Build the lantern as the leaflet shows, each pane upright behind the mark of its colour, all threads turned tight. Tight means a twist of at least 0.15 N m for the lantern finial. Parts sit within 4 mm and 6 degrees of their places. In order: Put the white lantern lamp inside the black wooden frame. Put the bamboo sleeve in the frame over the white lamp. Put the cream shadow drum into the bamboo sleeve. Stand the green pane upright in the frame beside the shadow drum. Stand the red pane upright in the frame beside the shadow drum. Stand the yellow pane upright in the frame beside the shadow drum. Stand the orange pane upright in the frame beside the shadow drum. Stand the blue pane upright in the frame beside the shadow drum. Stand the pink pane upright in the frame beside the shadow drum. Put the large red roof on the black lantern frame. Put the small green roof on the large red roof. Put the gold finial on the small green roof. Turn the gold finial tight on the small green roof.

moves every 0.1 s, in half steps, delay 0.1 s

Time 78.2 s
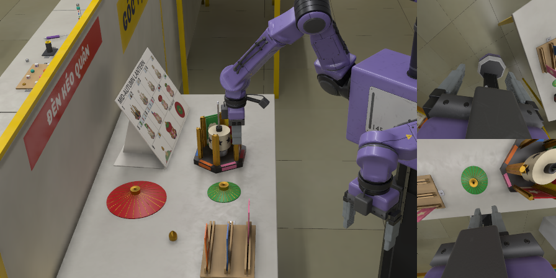C533 R509764660500600501494499600029e559649635 L575729508500600500431500573094e656659525

R468496316498406499500e523514460
R460496317498406499500e504516468
R456496319497406500500e484518481
R450496317497410500500
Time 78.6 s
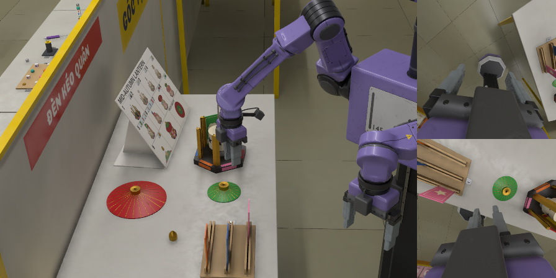C533 R503764627500600501440499580029e564652626 L575729508500600500431500573094e656659525

R446494319497412500500
R442494321497418500500
R441496326497422500500
R444496338497434500500e446562462
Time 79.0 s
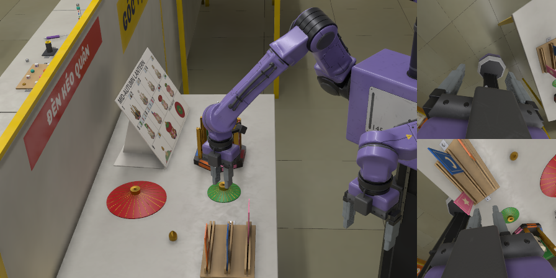C533 R494763599500600501410500543029e558658622 L575729508500600500431500573094e656659525

R447496355497444500500e450566463
R453496380497458500500
R462502404497468500500
R473522432497476500500
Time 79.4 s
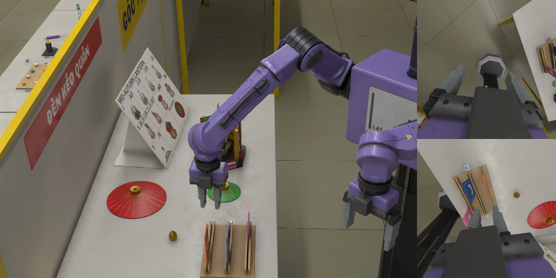C533 R486763578500600501401500517029e550669616 L575729508500600500431500573094e656659525

R481542458497482500500
R490550480499488502500
R494544491
R498528496
